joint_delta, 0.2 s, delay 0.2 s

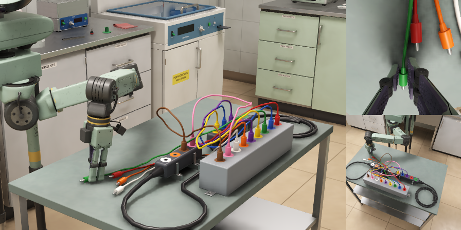R joints -51 104 73 113 66 94 -136, 636 -90 870, -4 -12 -99, 94 -35 1, 14. Torso joints 531. Base. Camera 1684 -1161 1576, -55 76 -33, 81 59 1

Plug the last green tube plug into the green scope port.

R497525468486477517505486 B500500500
